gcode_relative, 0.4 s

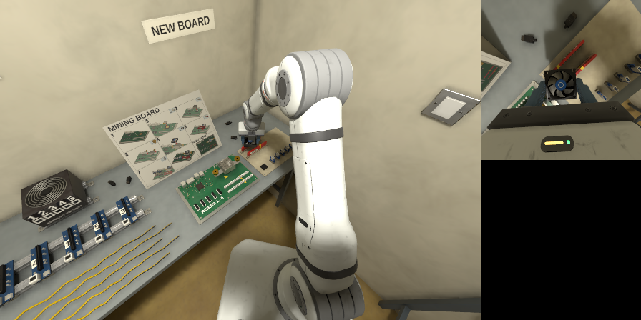R 606 239 91, 23 5 -97, 19 -98 -1, 59. Base. Head 11 51. Camera -1 165 694, 62 12 -78, 20 -98 0

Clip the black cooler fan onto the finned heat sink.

G91 G1 X-72.8 Y48.4 Z3.7 A0.9 B-2.4 C22.4 S48.8
